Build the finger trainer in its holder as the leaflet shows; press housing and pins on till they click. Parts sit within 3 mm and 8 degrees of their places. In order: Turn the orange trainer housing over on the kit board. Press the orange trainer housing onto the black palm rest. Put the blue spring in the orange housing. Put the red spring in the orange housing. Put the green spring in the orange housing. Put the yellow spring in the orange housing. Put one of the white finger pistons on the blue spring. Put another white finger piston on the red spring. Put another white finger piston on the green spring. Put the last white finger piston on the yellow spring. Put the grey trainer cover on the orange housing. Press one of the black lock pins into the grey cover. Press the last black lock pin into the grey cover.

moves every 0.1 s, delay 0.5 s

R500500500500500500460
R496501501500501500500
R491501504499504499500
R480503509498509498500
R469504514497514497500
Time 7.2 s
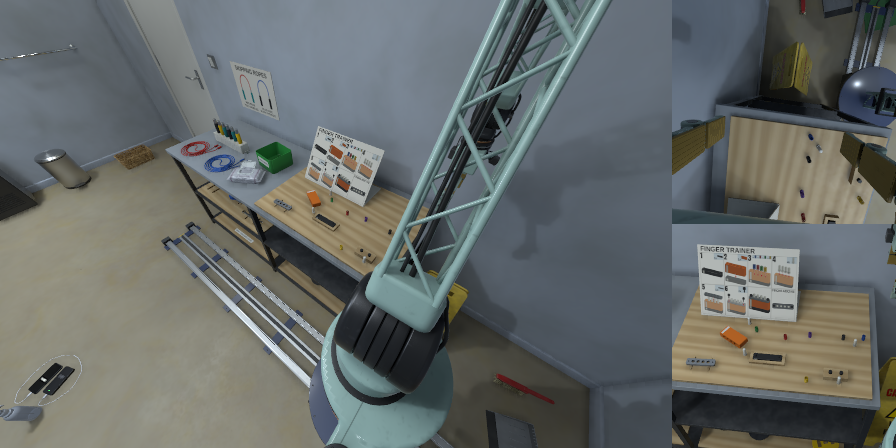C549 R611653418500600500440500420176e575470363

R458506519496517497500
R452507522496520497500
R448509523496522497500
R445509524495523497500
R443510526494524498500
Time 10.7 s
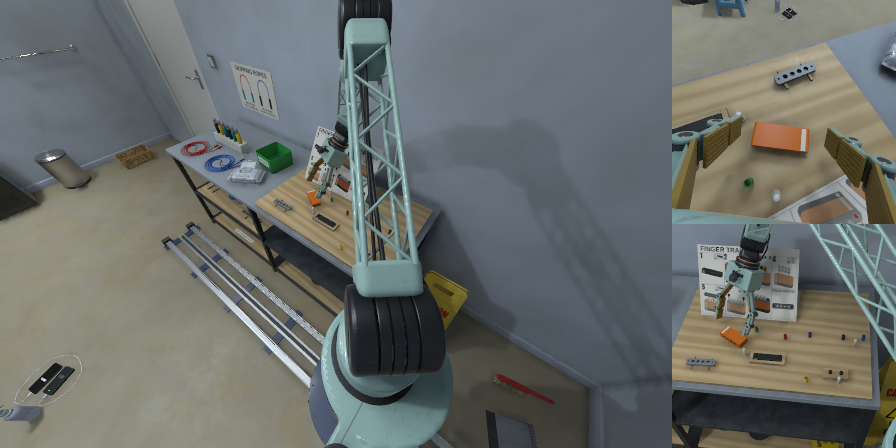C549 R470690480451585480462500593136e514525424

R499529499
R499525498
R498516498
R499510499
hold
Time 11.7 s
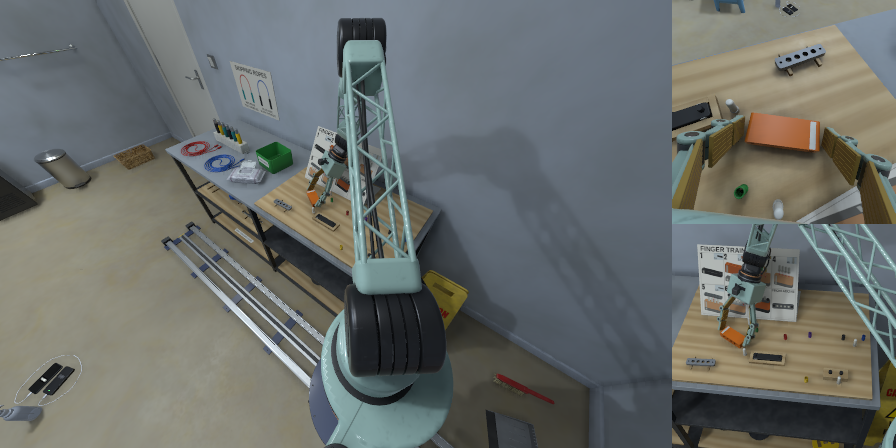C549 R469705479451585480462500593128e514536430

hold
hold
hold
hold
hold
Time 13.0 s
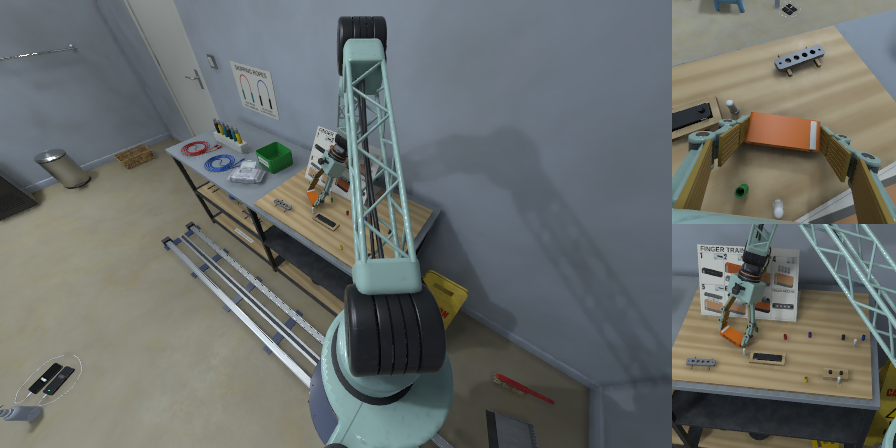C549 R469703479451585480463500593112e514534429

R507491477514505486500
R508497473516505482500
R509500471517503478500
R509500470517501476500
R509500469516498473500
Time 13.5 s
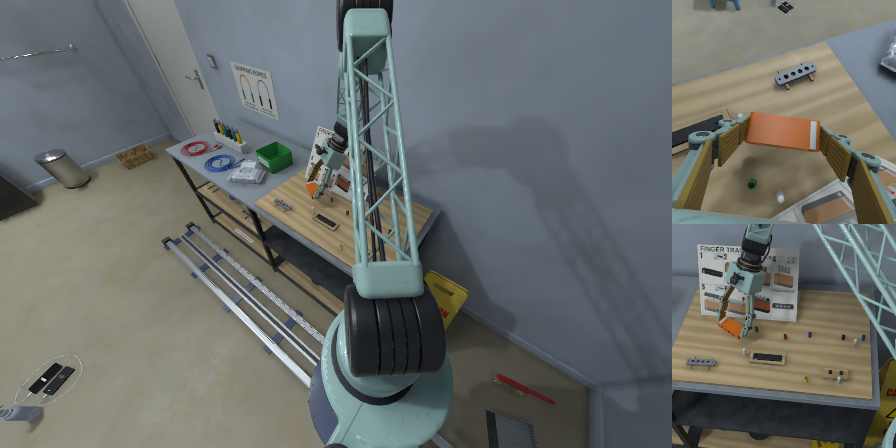C549 R470688477453587486465496594112e513518420

R509502468516497472500
R508505467516494471500
R514512460515493468500
R510502468514489466500
R511503469514490465500
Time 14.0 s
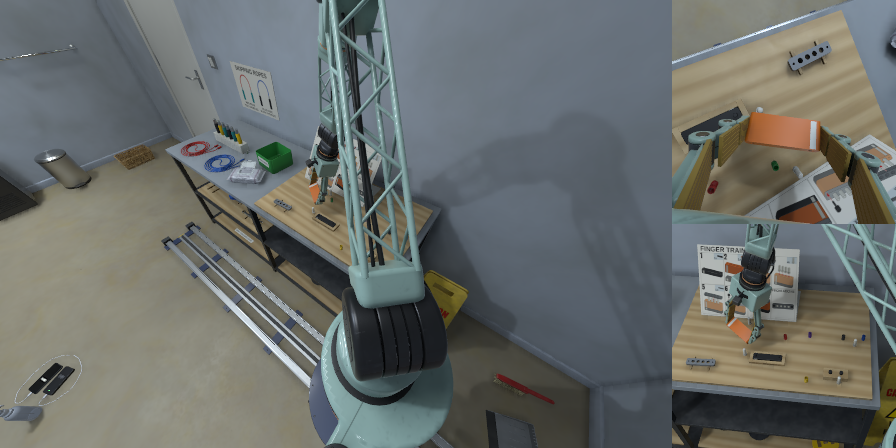C549 R474685464478596516468478592112e501496404

R510502472513490465500
R509502473513489465500
R507506477511490467500
R505512482510491472500
R502518488507495480500
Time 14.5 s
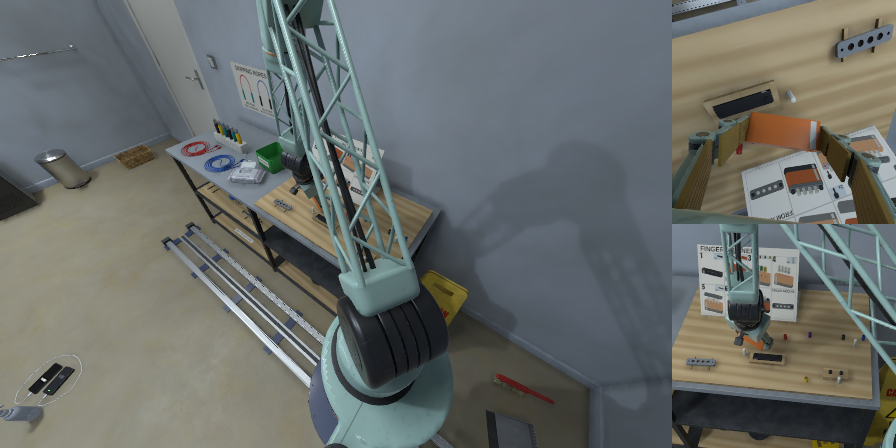C549 R479685449519589542446473580112e472494394

R501521494504497489500
R500518498502499495500
R500513499
hold
hold
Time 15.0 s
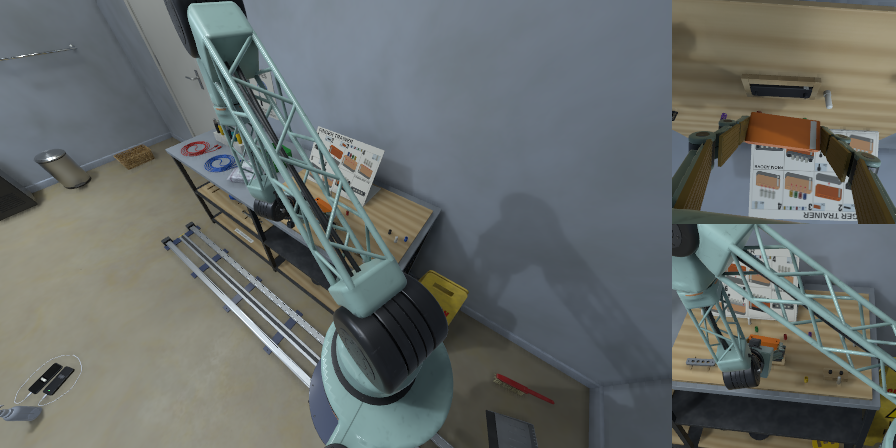C549 R484687436548561564422495563112e436519393

R500501500
hold
hold
hold
R500501501
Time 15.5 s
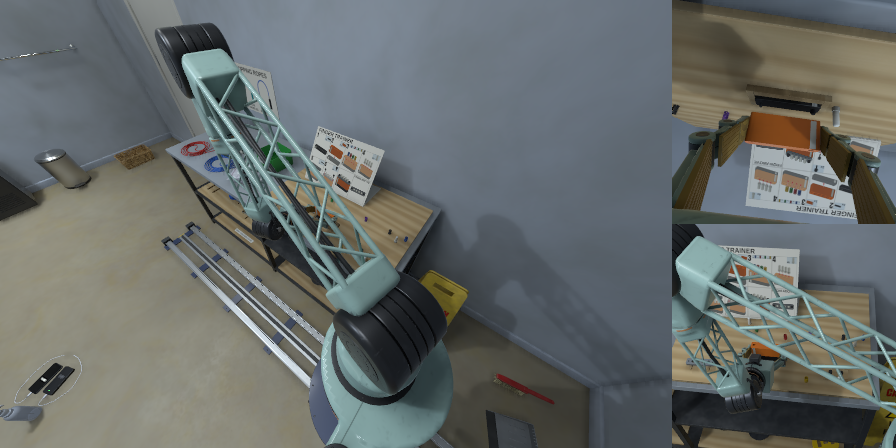C549 R484695435552552568421500561113e426534395

R500503501
R500506501
R500508500
R500509500
R500509500
R500509500
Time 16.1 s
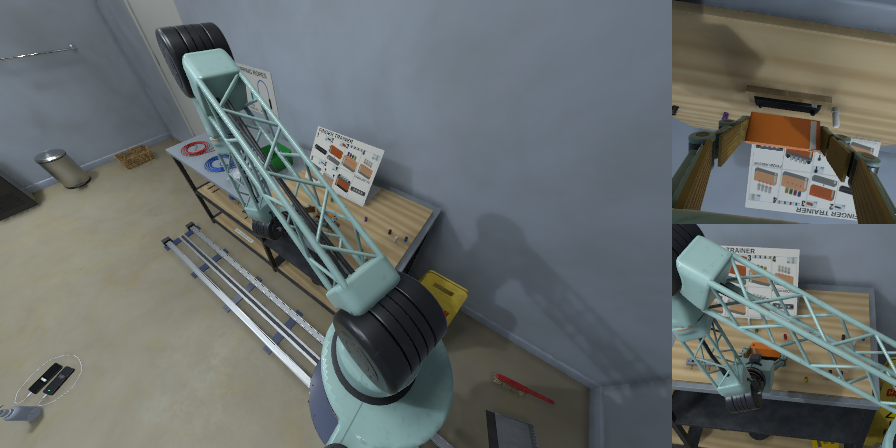C549 R484695435551553567420500561113e426534395

R500510500
R501512500
R501514500
R501514500
R501512500
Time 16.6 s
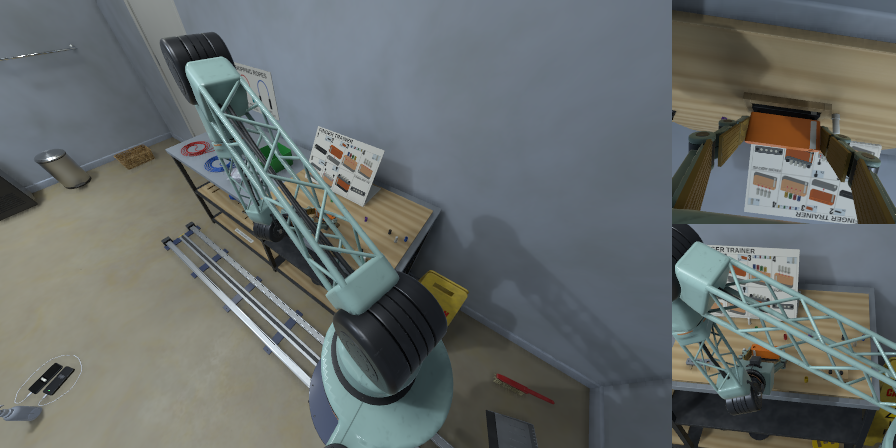C549 R484699435552552568421500561113e425539396

R501510501
hold
hold
hold
R501508501
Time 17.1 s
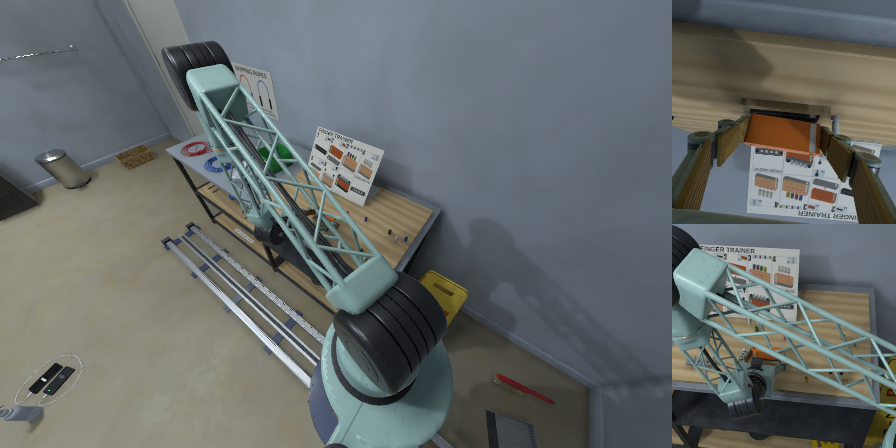C549 R483700435551551569421496561114e423542397

R501509501
R501510501
R501511501
hold
hold
hold
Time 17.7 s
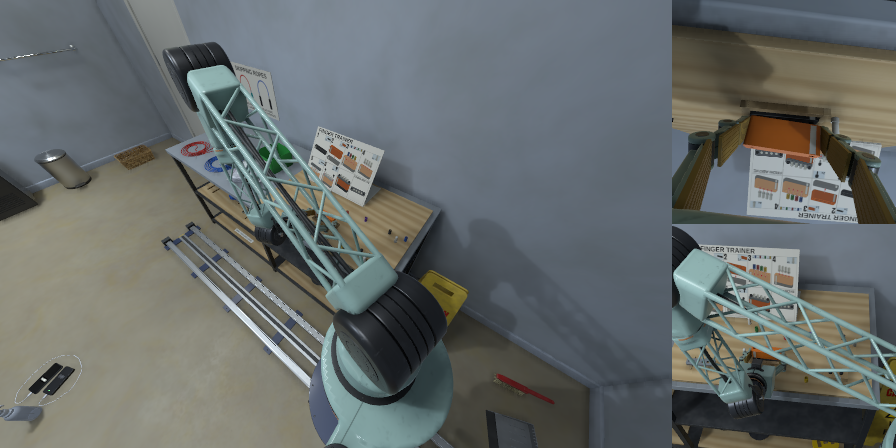C549 R483701435551551569421496561113e423542398

R501508501
R501505501
R501500501
R501495501
R501489501
R500486500
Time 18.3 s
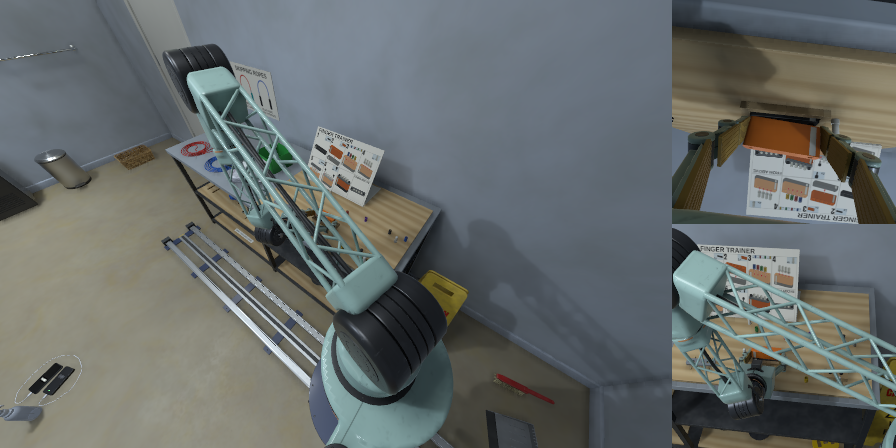C549 R483701435551551569421497561113e423543398

R500488499
R500492500
hold
hold
hold
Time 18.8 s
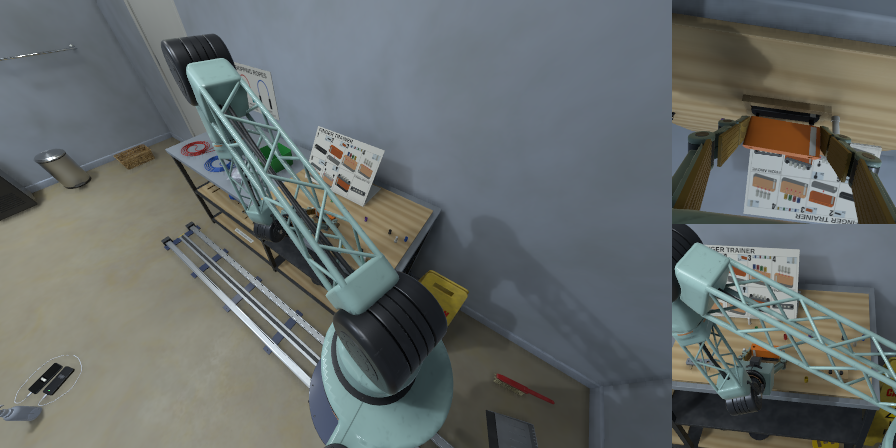C549 R484698435551553567420500561113e425539397

R499499499498500502500
R499497497495501506500
R499495494490503512500
R499493492486504516500
R499492490482504520500
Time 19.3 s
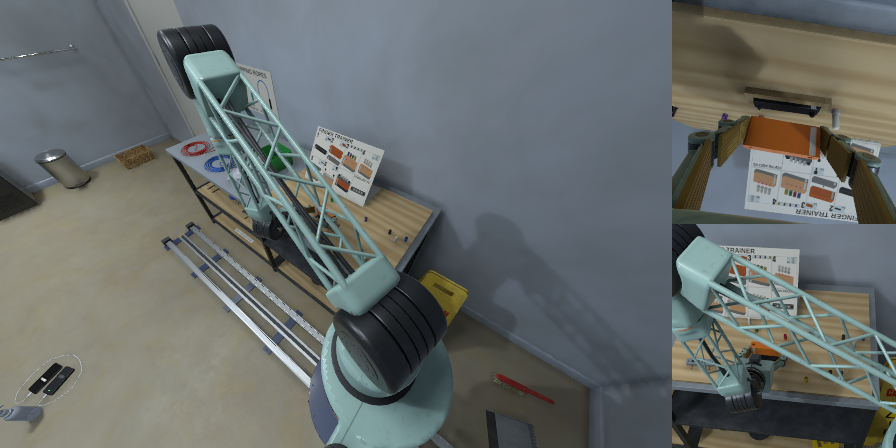C549 R484696435552553567421500561113e426535395

R498493489479504523500
R498495490478503525500
R497498490478502526500
R497500490478502526500
R498503489476501525500
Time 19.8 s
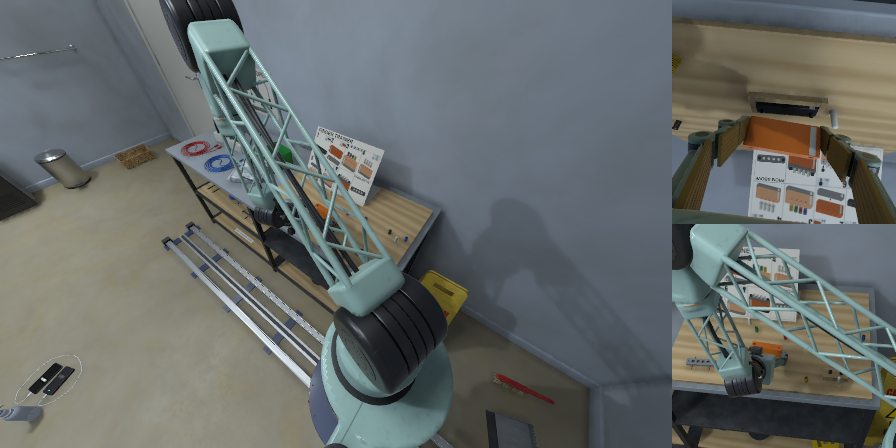C549 R483694433545568558423496564113e435522394

R499504489475499523500
R500503491478498519500
R499500495484499516500
R497498499488499514500
R497500499490499513500
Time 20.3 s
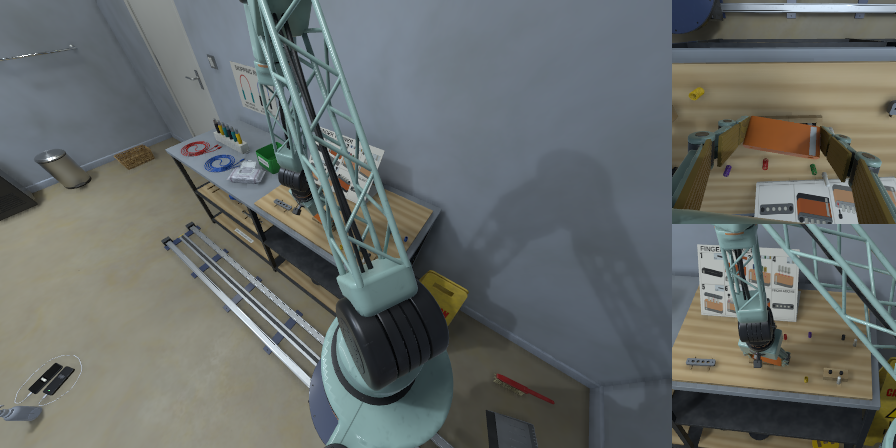C549 R482693427516595527430491571113e469496394

R498502496488498513500
R497504494483495514500
R498506491478492516500
R500510490476491516500
R500512491479492515500
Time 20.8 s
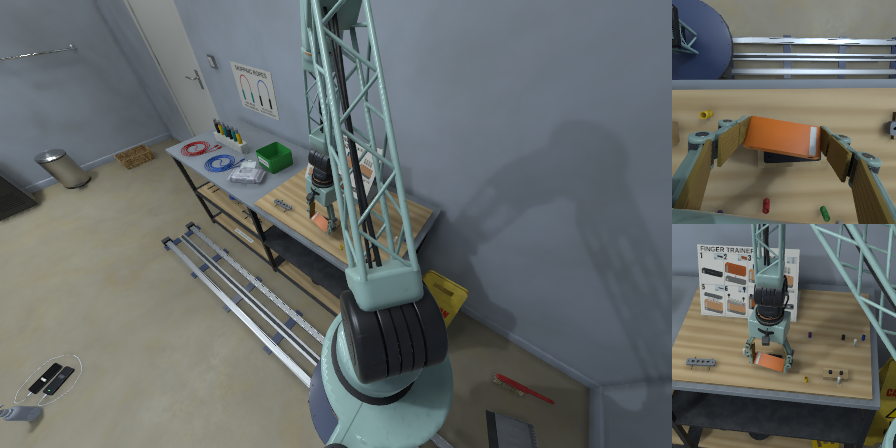C549 R481695423489599498430494572113e494495401

R500515494486494511500
R500516496492496507500
R500513497
R500511499
R500506499
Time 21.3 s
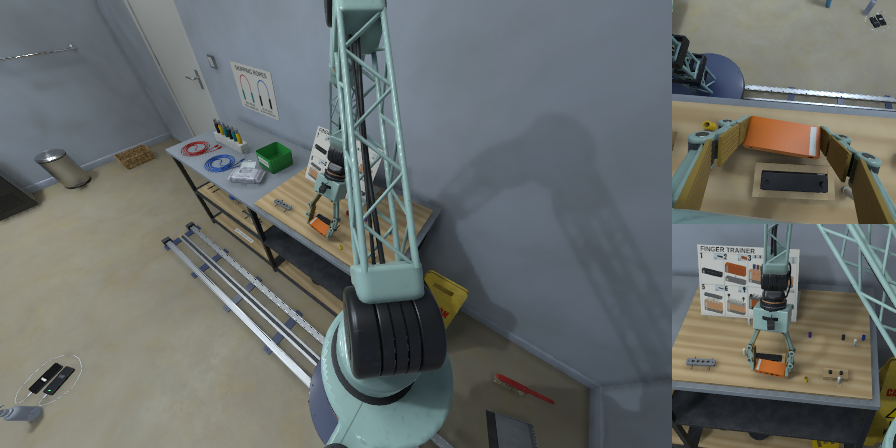C549 R480698419470589465423500564113e507508414

R500503500
R500501501
R500501500500500500500
hold
hold
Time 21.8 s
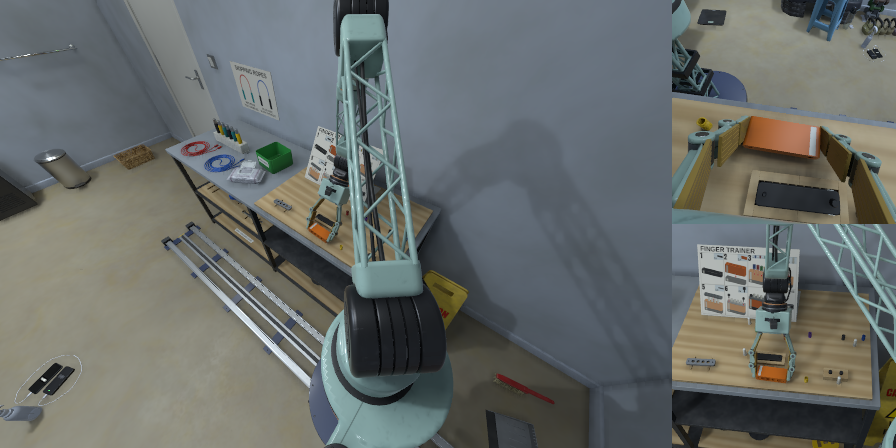C549 R480705417465581454420500560113e512523423

R500501500500500500514
hold
hold
hold
R500500500502501500500
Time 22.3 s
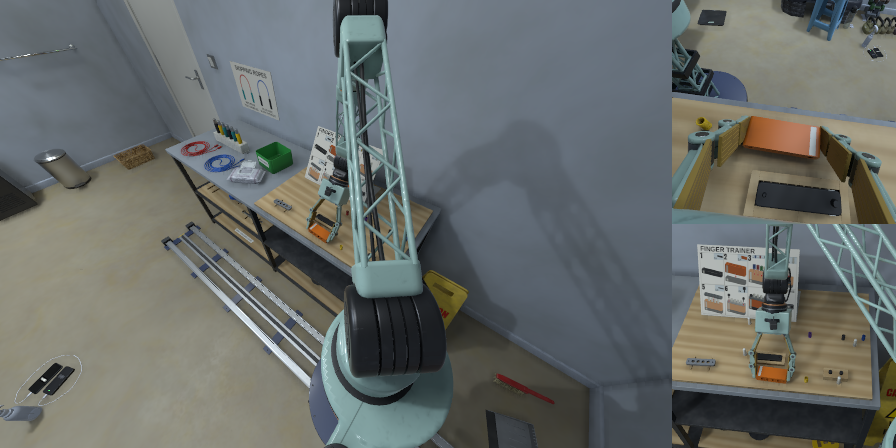C549 R480705417465581453420500561113e512523424

R499500500504503498500
R499500499507503494500
R498499498512502490500
R498500497517501486500
R498499498521500483500
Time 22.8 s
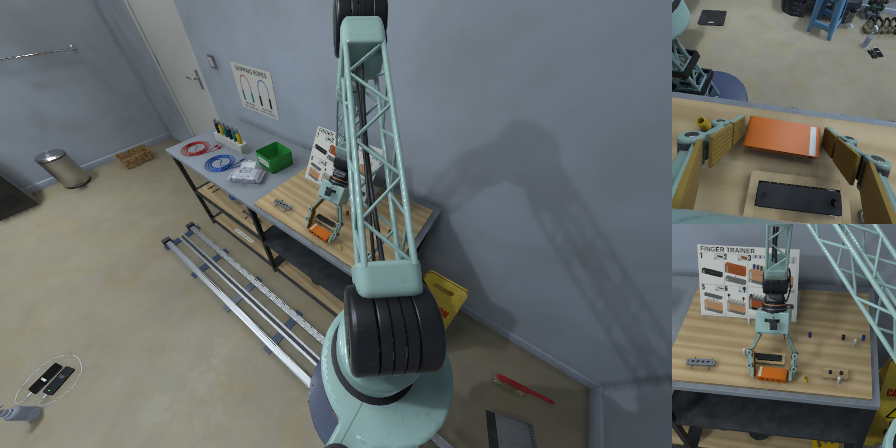C549 R480705417465581453420500561128e512523424

R498500498523499480500
R498500498524499479500
R498500497524500478500
R499500497523500479500
R499501495523499480500
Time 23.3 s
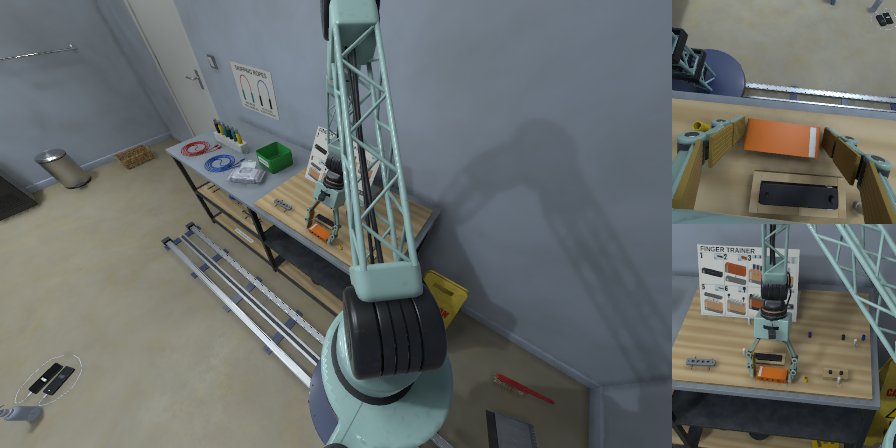C549 R479706416475593471423499564128e505514418

R500501496522499481500
R500499498522500480500
R501499499522500480500
R501500499522500479500
R500501500522500480500
